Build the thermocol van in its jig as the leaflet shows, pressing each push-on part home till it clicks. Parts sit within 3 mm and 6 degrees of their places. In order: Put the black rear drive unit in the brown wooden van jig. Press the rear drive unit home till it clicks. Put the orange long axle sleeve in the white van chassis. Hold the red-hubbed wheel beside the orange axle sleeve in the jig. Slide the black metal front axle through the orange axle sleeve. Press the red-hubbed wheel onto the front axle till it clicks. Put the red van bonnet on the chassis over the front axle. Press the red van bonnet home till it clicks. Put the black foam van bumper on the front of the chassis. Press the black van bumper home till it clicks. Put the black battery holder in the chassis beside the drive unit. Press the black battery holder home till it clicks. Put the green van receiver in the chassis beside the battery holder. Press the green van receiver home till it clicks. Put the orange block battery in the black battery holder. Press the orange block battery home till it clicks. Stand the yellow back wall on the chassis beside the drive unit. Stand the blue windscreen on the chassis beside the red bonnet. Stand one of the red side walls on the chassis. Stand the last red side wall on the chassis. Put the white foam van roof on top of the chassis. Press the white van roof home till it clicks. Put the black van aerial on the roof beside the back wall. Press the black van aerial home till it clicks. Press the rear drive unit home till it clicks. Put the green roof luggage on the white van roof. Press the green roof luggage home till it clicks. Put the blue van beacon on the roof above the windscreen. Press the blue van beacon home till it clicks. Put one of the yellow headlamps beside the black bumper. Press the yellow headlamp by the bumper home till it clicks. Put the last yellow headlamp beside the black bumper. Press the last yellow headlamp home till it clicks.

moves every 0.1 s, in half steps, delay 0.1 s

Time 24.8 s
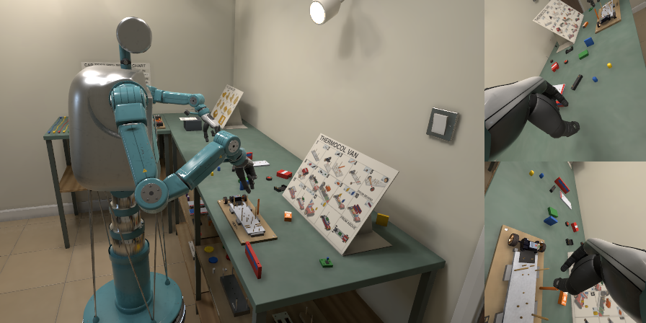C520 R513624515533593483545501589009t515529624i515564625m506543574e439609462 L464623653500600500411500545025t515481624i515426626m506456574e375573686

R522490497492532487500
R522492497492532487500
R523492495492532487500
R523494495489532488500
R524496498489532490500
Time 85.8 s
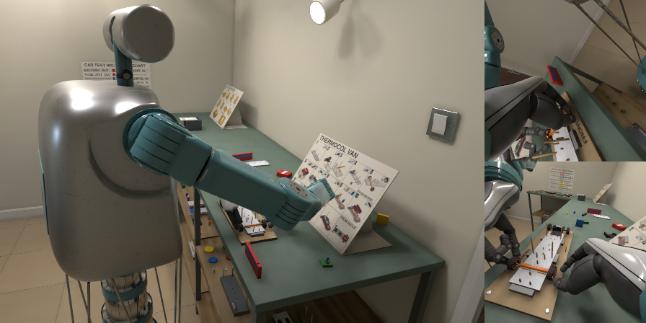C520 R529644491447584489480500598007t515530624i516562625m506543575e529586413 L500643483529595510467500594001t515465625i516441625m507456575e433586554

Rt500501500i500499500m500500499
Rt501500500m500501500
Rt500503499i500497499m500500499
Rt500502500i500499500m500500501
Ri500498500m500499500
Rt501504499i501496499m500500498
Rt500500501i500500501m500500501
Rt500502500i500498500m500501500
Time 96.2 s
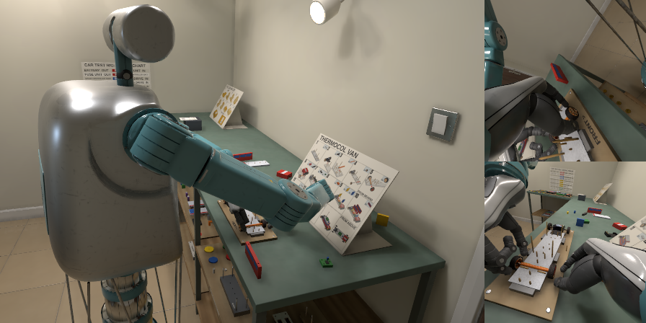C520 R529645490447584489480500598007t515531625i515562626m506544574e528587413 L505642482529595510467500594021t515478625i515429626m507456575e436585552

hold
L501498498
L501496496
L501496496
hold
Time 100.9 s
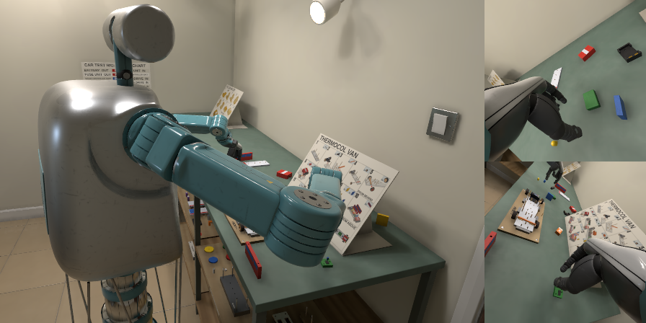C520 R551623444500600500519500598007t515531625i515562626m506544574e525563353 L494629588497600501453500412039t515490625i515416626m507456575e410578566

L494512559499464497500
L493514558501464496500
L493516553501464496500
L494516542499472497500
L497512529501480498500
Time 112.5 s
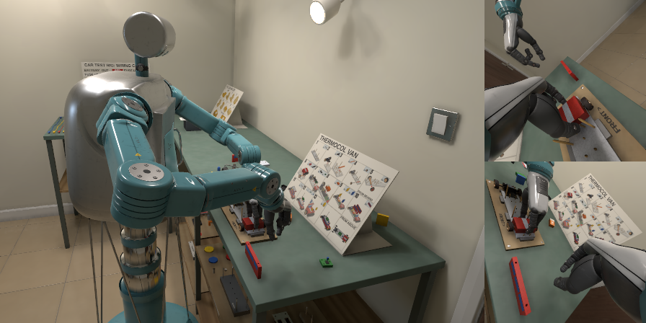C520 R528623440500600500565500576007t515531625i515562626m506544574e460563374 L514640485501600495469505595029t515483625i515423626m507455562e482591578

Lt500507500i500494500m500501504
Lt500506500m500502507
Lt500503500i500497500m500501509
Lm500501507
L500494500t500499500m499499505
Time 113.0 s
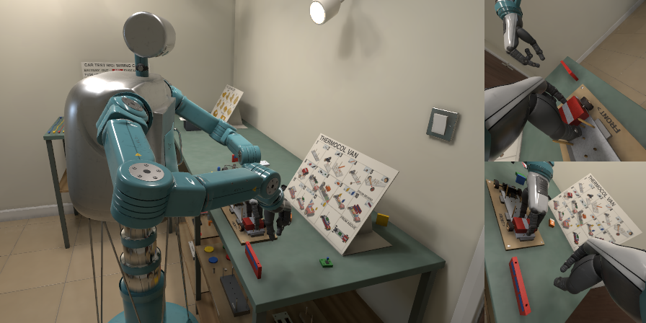C520 R528623440500600500565500576007t515531625i515562626m506544574e460563374 L514640485501600495469505595036t515489625i515418626m507457572e482591578

L500478500
L505466486502500500500i500500499
L513464461506498502500m500500501e527472456
L516480451508498503500
L513508465506498500500
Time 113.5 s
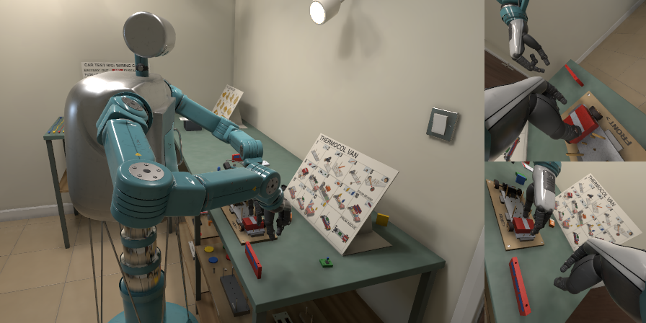C520 R528623440500600500565500576007t515531625i515562626m506544574e460563374 L517634478500600499468501595036t515488625i515418625m506456574e487586571

L505522486
L500514498500500500500
L500504500
hold
Lt501499499
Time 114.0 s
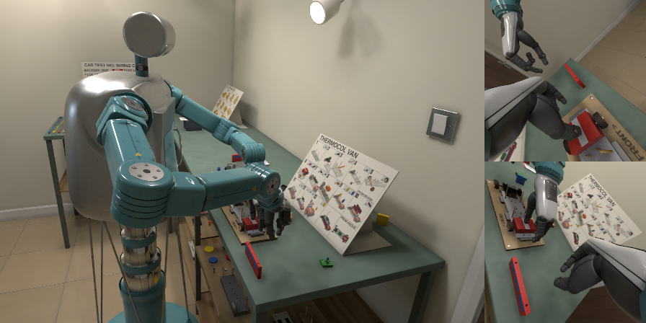C520 R528623440500600500565500576007t515531625i515562626m506544574e460563374 L517636477500600500468500595036t515489625i515418625m506456574e487587568

L500506500
L500510500t501499500
L500516502t501498500
L500518502
L500522504
hold
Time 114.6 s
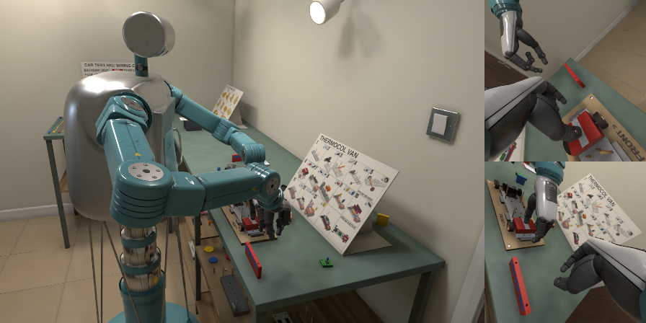C520 R528623440500600500565500576007t515531625i515562626m506544574e460563374 L517637477500600500468500595038t515490624i515418625m506456574e487587567

L498522502t500496501
hold
L500524504t501495501
hold
Lt502494501
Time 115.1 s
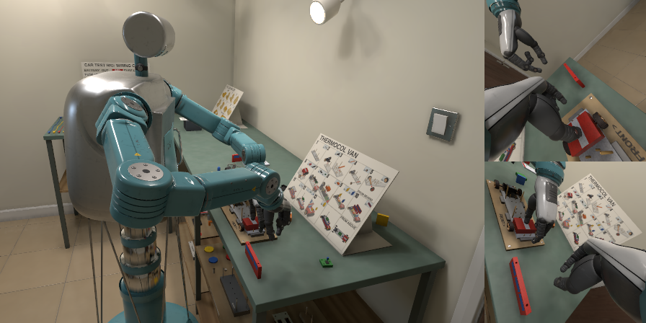C520 R528623440500600500565500576007t515531625i515562626m506544574e460563374 L517637477499600501468499595037t515490624i515418625m506456574e487587567

hold
Lt501493501
L498524504
hold
L502492504498500500500t501500500i500494500
L499474514496500500500t502507500i500488500
L496460532494502498500t501516500i500486500
L487462567496506498500
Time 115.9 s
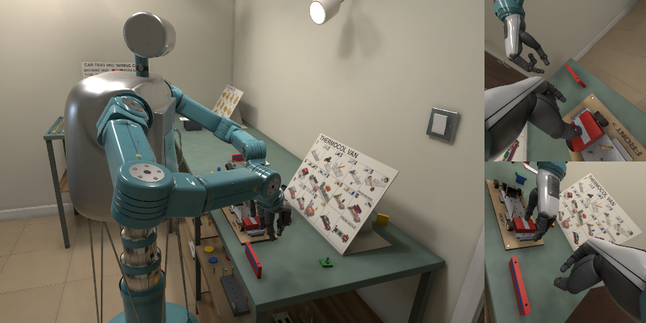C520 R528623440500600500565500576007t515531625i515562626m506544574e460563374 L517632480499600501469499595047t516494625i515408625m506456574e487585571

L485466591498508500500t499509499
L484476601498508500500
L482484601500508500500
L482490601500508502500
L482492603500508502500e459476589
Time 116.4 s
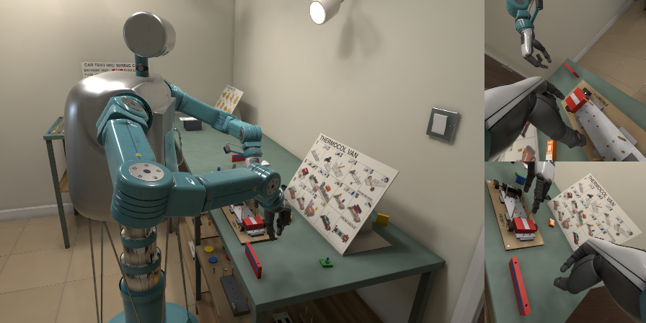C520 R528623440500600500565500576007t515531625i515562626m506544574e460563374 L512626506500600499475501597058t515503624i515404625m506456574e480582596

L484494605500508500500
L484496605502508500500
L482498603502508502500
L482500603500508502500
L484500603500508502500
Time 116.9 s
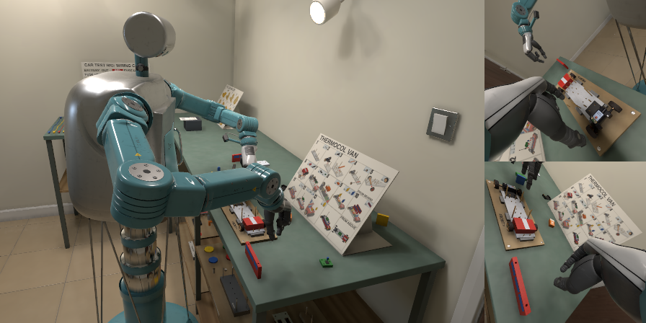C520 R528623440500600500565500576007t515531625i515562626m506544574e460563374 L508625534501600499482501598058t515503624i515404625m506456574e466576617

L484502603500506502500
L484504603500506500500
L482504603502508500500
L482506603502508500500
L484508603500508502500
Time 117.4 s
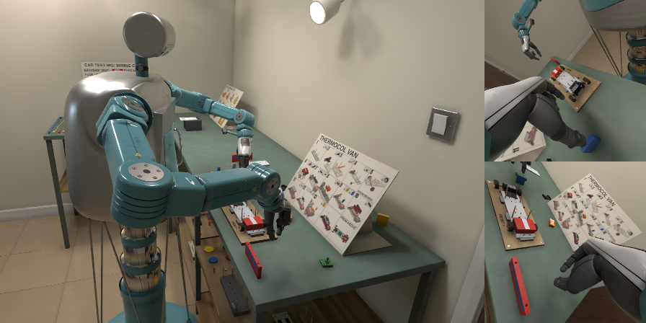C520 R528623440500600500565500576007t515531625i515562626m506544574e460563374 L504626562501600499489501599058t515503624i515404625m506456574e448569630

L484508601500508502500
L484508601500508500500
L482510603500508500500
L484512603502508500500
L484516601502508500500
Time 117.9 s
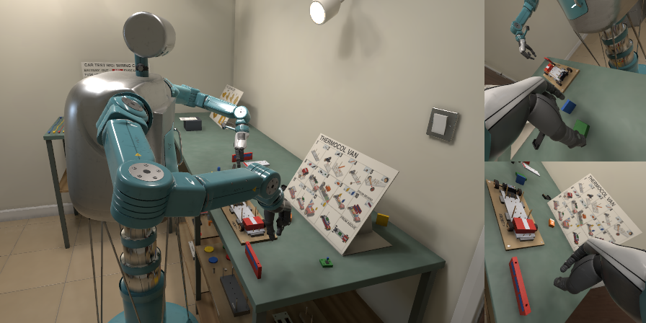C520 R528623440500600500565500576007t515531625i515562626m506544574e460563374 L499628592501600498497502600058t515503624i515404625m506456574e437563635

L484518599500508500500
L482520601500506500500
L482524601502506500500e498494502
L484530599502508500500
L488532585500508500500
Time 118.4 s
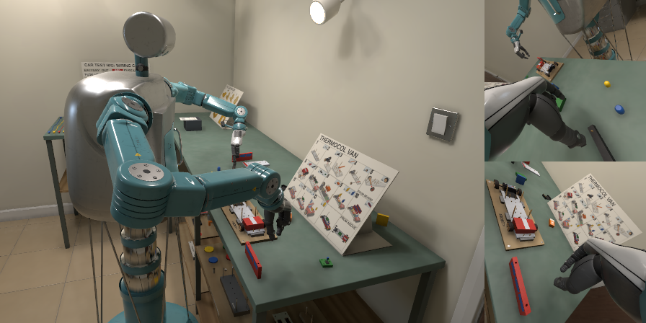C520 R528623440500600500565500576007t515531625i515562626m506544574e460563374 L496634617501600498503502600058t515503624i515404625m506456574e434562635

L489532561
L493522536502504500500
L497510514
hold
hold
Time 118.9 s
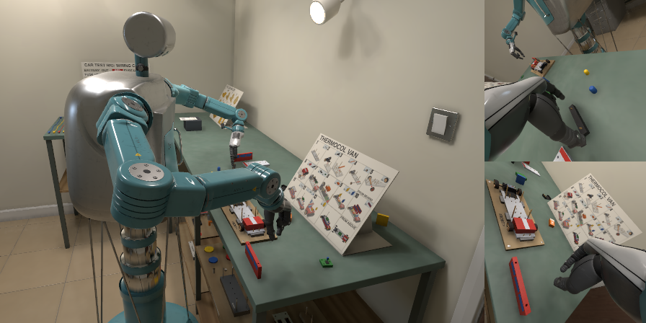C520 R528623440500600500565500576007t515531625i515562626m506544574e460563374 L494639626501600498506502600058t515503624i515404625m506456574e436564635

hold
hold
L504508500502498502500
L506518498504498502500
L504530498
L500538500
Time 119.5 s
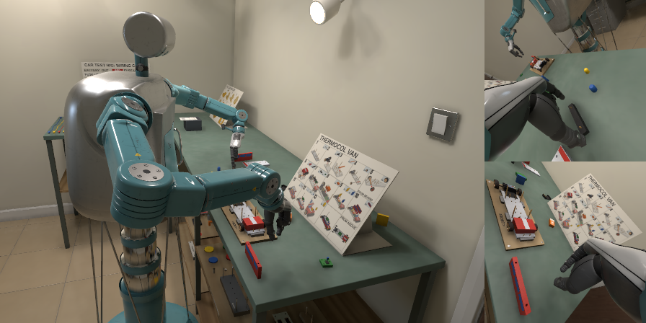C520 R528623440500600500565500576007t515531625i515562626m506544574e460563374 L495641626500600500505500600058t515503624i515404625m506456574e438566634

L500534500
L500524500
L500512500
hold
hold
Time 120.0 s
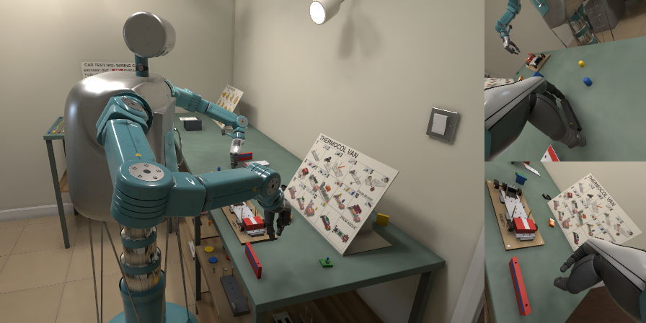C520 R528623440500600500565500576007t515531625i515562626m506544574e460563374 L495648626500600500505500600058t515503624i515404625m506456574e440569633

Lt500493500i500506500
Lt500488500i500512500
Lt500487500i500513500
Lt500488500i500513500
Lt500497500i501503500
Lt500494501i501506501m500500498
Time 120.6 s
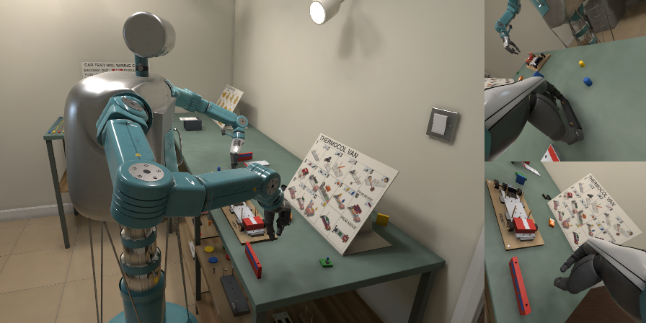C520 R528623440500600500565500576007t515531625i515562626m506544574e460563374 L495647626500600500505500600045t515494624i514412625m506456574e440569633

Lt501490500i502510500m500500497
hold
L500492500t501489500i501511500m500500497
L500476498t500489500i500511500m500500497
L507456484500490500500t500489500i500511500m500500497
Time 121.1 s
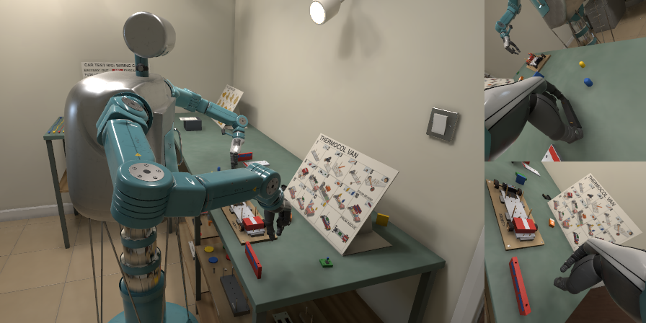C520 R528623440500600500565500576007t515531625i515562626m506544574e460563374 L495645625500600500505500600042t515492625i515414625m506456570e439568633

L517440461500476500500m500500497
L529438438500466500500
L536450420500464500500t501490499m500500497
L539464411498464500500
L539472409498464498500t501489499i501511499m500500497
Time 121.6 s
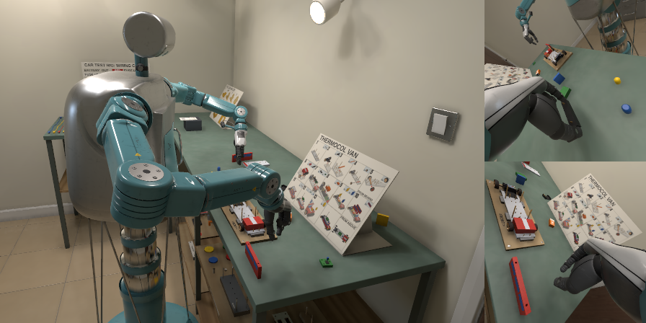C520 R528623440500600500565500576007t515531625i515562626m506544574e460563374 L502632608499600500477499597038t516490624i515416625m506456566e433561636

L537478407498462498500
L535482404498462500500e516500497
L533484402498464500500t500489499i500511499m500499498
L533486402500464498500
L527490402500462500500
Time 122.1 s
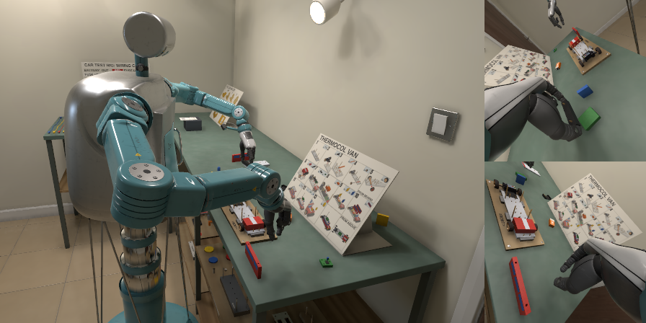C520 R528623440500600500565500576007t515531625i515562626m506544574e460563374 L511627583500600501446499584036t515488624i515418625m506455563e438562635

L525490402498462500500
L524492399498464500500
L522494399500464500500
L518496399500462498500
L516496399498462498500
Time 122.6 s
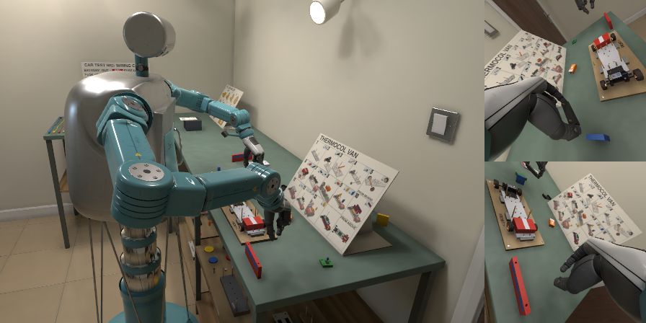C520 R528623440500600500565500576007t515531625i515562626m506544574e460563374 L517625556500600500421499561035t515487624i515419625m506455562e453572627

L514496399498462498500e573550437
L510496396500462498500t501489499i501511499e576548424
L508498396500462500500
L506500396500462500500
L502504398500462500500
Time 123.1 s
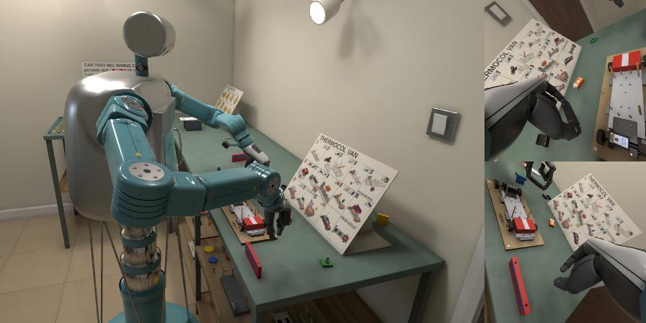C520 R528623440500600500565500576007t515531625i515562626m506544574e460563374 L519624528500600500405500530034t515486624i515420625m506455562e472585605

L500504398500464498500t500490499i501509499
L500506398500464498500t500491500e545530377
L498508396500464500500t500493500i501507500e536522372
L496510397500464500500m500500501e522516369
L494512397500464498500t500495499i500505500m500500502e508512368
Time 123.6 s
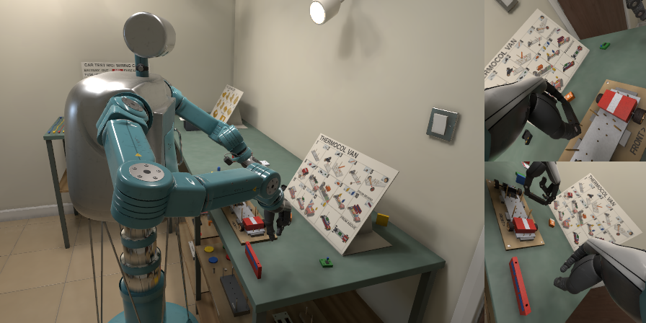C520 R528623440500600500565500576007t515531625i515562626m506544574e460563374 L519626500500600500400500496033t515486625i515420625m506455562e482593571

L494520399500464498500i500505500m500500503e504498372
L494528399500464500500t500496500i500504500m500501503e507476378
L496532421500470498500t500496500m500501503e505468406
L497534456498482498500t500495500i501505500e502476446
L499528484498492500500t501492499i501508499e502488480
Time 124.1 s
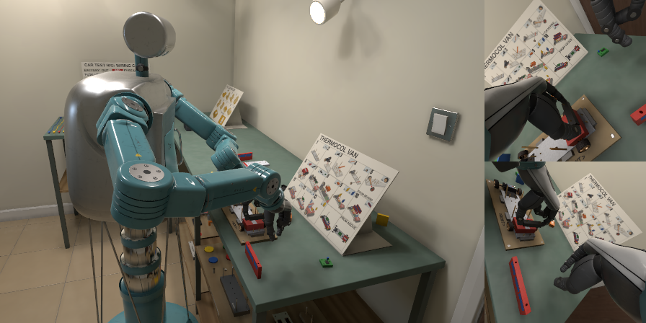C520 R528623440500600500565500576007t515531625i515562626m506544574e460563374 L517634478501600500405501468034t515487624i515419626m506456567e483588543

L500514498t501490499i501510499m500499498
L500504500t501489499i501511499
Li501510499m500500497
Lt501491499i501509499m500500498
L500500500t500492499i500508499
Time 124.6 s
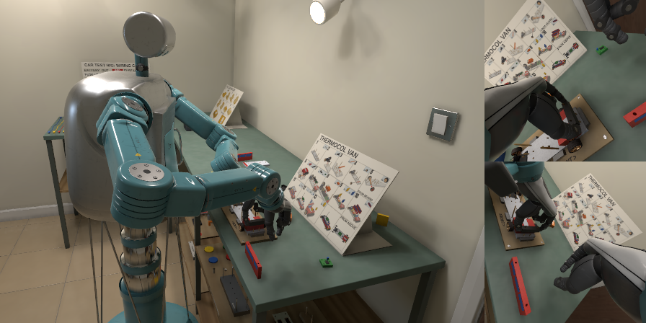C520 R528623440500600500565500576007t515531625i515562626m506544574e460563374 L517636478501600500405501467033t515486624i515420625m506456564e483588543

Lt500493499i500507499
Lt500494500i500506500
Lt500495500i501505500m500500501
Lt500496500i501504500m500500502
L500502496500500498500m500500503
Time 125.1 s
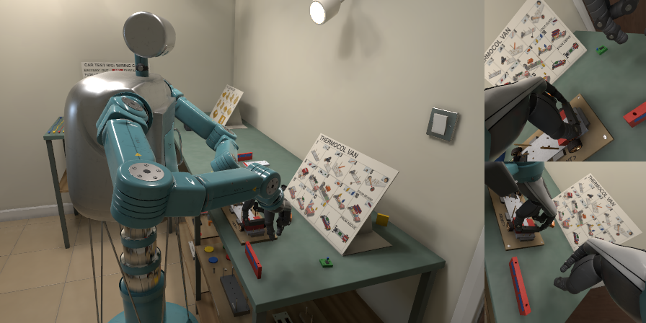C520 R528623440500600500565500576007t515531625i515562626m506544574e460563374 L517636478501600500405500468034t515487624i515420625m506456564e483588543

L500506496t500495500
L500510498t500493499i500507499
L500512500t500491499i500509499m500500499
L500512502t501489499i501511499m500500498
L500510502t501488499m500500497
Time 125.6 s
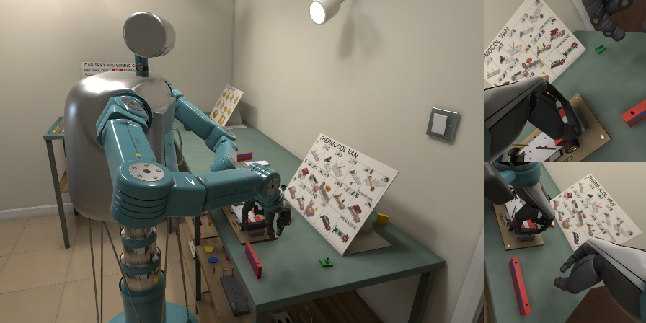C520 R528623440500600500565500576007t515531625i515562626m506544574e460563374 L517638477501600500405501468036t515488624i515419625m506456565e482589542

L500510502
L500508502i501513499
L500506502
L500506500
L500506500
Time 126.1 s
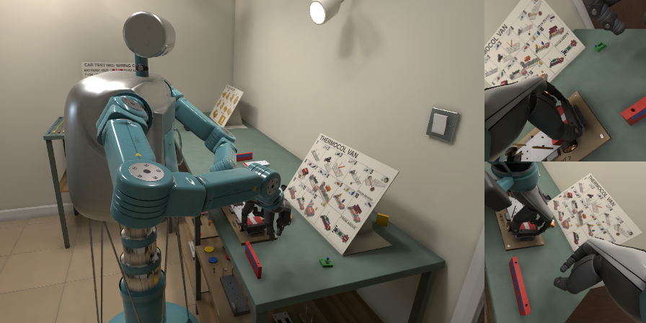C520 R528623440500600500565500576007t515531625i515562626m506544574e460563374 L517640478502600500405501467040t516490625i515416625m506456563e482590542

L500506498
L500510500
L498510500
hold
hold
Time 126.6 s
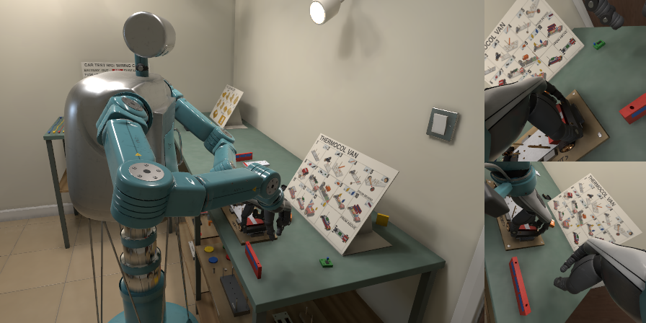C520 R528623440500600500565500576007t515531625i515562626m506544574e460563374 L517642478502600500405501467044t516494625i515413625m506456563e481591542

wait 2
Lt500491500i501509500
Lt500499500i500501500
Lt500501500i500499500
hold
Lt500501500i500499500
Lt500501500i500499500
Lt500506500i500494500m500501504
Lt500506500i500494500m500501507
Lt500504500i501496500m500502507
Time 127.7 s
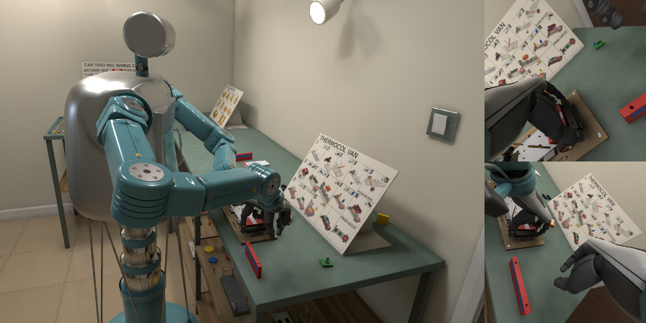C520 R528623440500600500565500576007t515531625i515562626m506544574e460563374 L517642478502600500405501467054t515500625i515406625m506457567e481591542

Lm500500506
L500492500m500500504
L500480500m500499503
L510464503
L525452508e521468508
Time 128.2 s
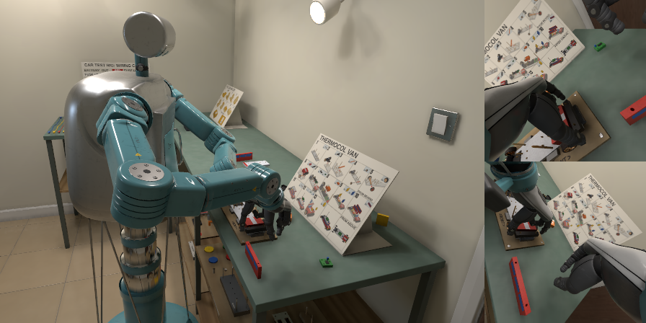C520 R528623440500600500565500576007t515531625i515562626m506544574e460563374 L518638478502600500405501468055t515501624i516405625m506457573e483589543

L543462515500500502500m500500501e529456512
L557494520e523466512
L549520518
L525530510
L504526502500500500500
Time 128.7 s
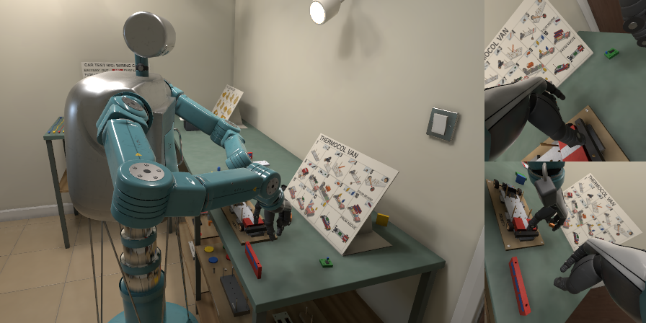C520 R528623440500600500565500576007t515531625i515562626m506544574e460563374 L529637482500600500405500467055t515501624i516405625m506457574e486584545

hold
L500502498
hold
hold
hold
L498504500
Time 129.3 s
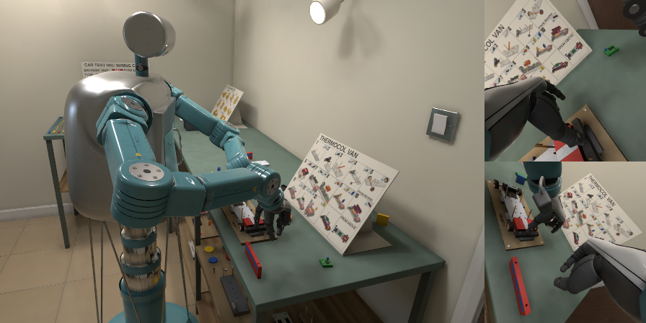C520 R528623440500600500565500576007t515531625i515562626m506544574e460563374 L529638481500600500405500467055t515501624i516405625m506457574e486584545

L498510500
L500514500
L498518500t500499500
L498520502
L496522502t501498500
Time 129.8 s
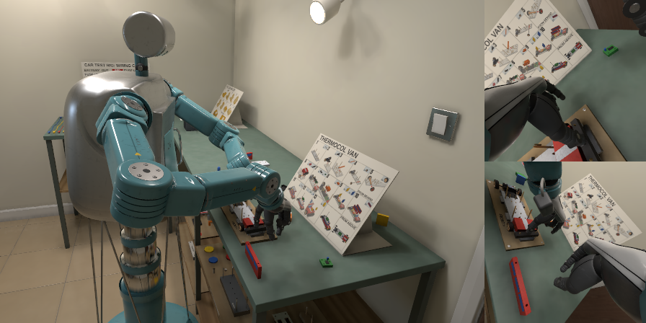C520 R528623440500600500565500576007t515531625i515562626m506544574e460563374 L529639481500600499405499467056t514502624i516405625m506457574e486585544

hold
L496520502t502498500
Lt502498501
L496522502t502497501
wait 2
L498480500504502496500t502494501i500505500
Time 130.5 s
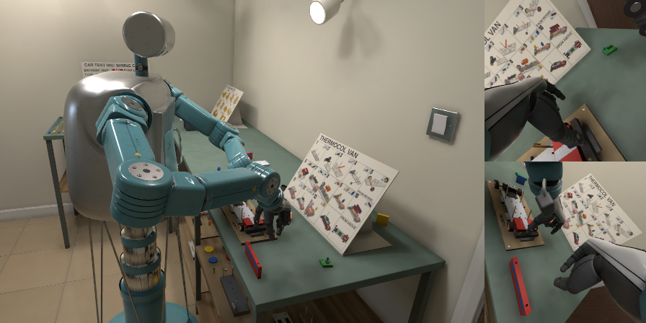C520 R528623440500600500565500576007t515531625i515562626m506544574e460563374 L528639481498600498405498468055t514501624i516405625m506457574e486585545

L498458506504504496500t501489500i499510500
L504434524502516494500t500488500i500513500
L510426549502530496500t500490500i500512500e532456579
L519432572502538498500t500499500i500502500e530450605
L522446586502538500500t500495500i500505500m500500499e517458618
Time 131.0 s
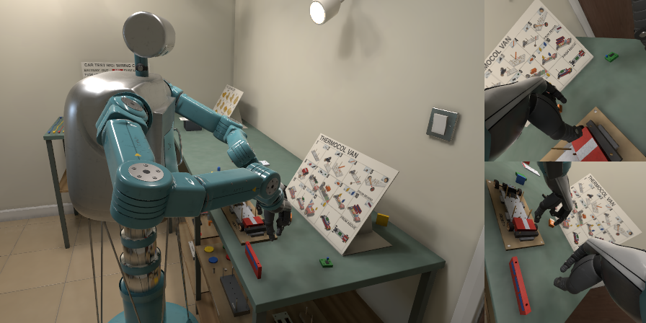C520 R528623440500600500565500576007t515531625i515562626m506544574e460563374 L530625488501600500401501483035t515488625i515419625m506457574e492577560

L523456594502538500500t500498500m500499500
L525462598502538500500m500499500
L525468598500538502500t500501500i500501500m500500501
L525474600500538502500t500496500i500505500m500500499
L527476600502538500500t500499500i500501500m500501500e462468603
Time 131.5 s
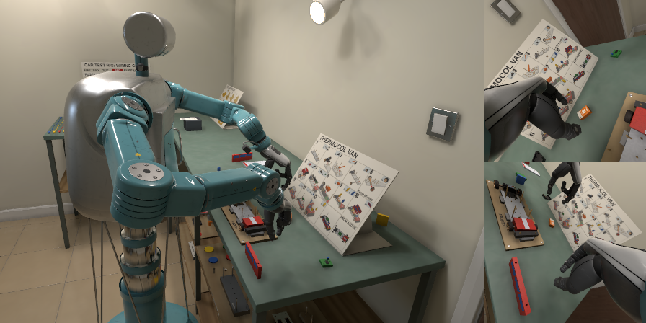C520 R528623440500600500565500576007t515531625i515562626m506544574e460563374 L536615514501600501402500519032t515486625i515423625m506456574e488569591

L527480600502538500500t500497500i500503500e457466593
L524482602500538500500i500498500
L526484602500538500500
L526488602502538502500
L526490602502538500500
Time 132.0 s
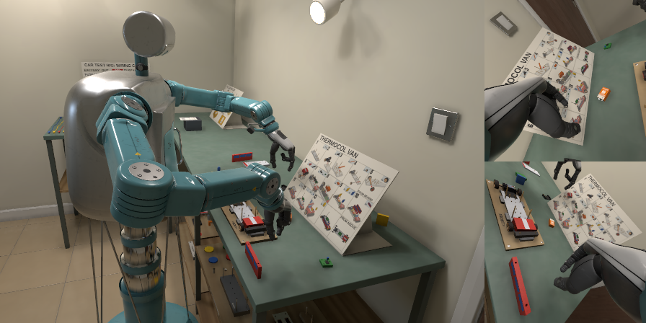C520 R528623440500600500565500576007t515531625i515562626m506544574e460563374 L543610541501600502414500552028t516484625i515424625m506457574e476562612

L526492602500538500500
L524496604500538500500
L524504602502538500500
L523518594502536500500
L516548557500526500500
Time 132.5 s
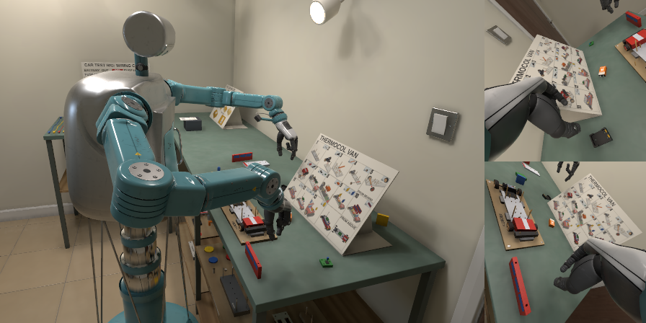C520 R528623440500600500565500576007t515531625i515562626m506544574e460563374 L551609569502600502437500578029t516483625i515423625m506457574e471562617

L506578523
L502592504502502500500e501534488
L502590500e505532484
L502570500
L500548500
